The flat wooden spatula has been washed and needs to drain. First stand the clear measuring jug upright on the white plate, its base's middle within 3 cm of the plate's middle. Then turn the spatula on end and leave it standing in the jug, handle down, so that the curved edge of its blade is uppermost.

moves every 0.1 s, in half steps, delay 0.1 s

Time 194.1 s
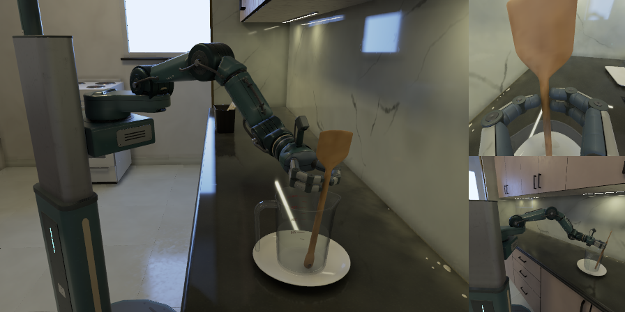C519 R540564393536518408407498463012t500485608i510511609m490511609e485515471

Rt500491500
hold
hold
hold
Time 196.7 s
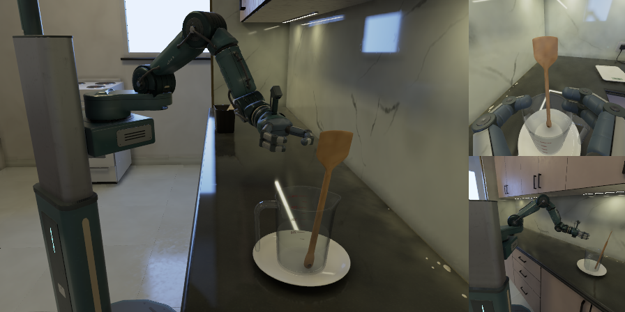C519 R530553418536518408407498463036t500474608i510525609m490525609e480496488

hold
hold
hold
hold
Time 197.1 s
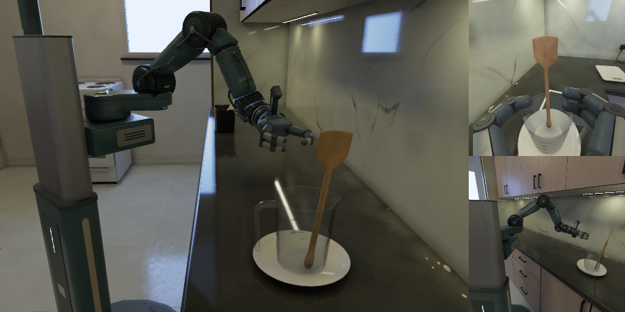C519 R530553418536518408407498463036t500474608i510525609m490525609e480496488

done
